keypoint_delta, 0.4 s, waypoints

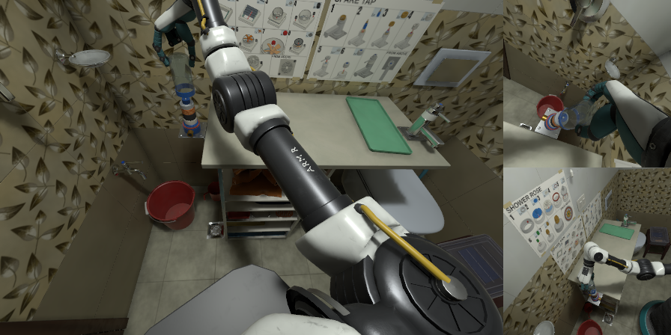R -187 238 556, 0 100 0, -100 0 2, 51, tips 15 12 124, 24 78 125, 6 78 125, -10 43 56, -22 42 51. Base. Head -34 45. Camera 474, 6 78 62, 100 -8 0

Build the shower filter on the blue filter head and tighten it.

R498532489486500501515500500t502523497i499489498m500487497r500500500l501499501 B500500500
